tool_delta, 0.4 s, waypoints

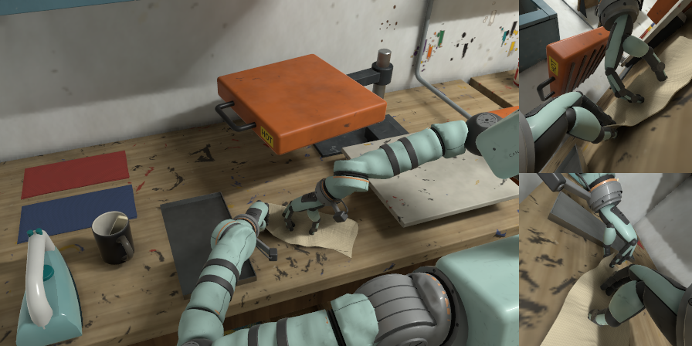R 93 818 839, -1 100 0, -94 -1 34, 36, tips 13 15 104, 18 63 105, 3 64 105. L 3 811 850, 14 87 48, -25 50 -83, 0, tips 11 -29 106, 18 -41 105, 3 -43 105. Camera 832, -1 61 79, 100 1 0

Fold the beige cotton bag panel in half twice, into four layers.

R500500501500500500501t500500501i500500500m500500501 L499500502500500500520t501507499i500484500m501486500
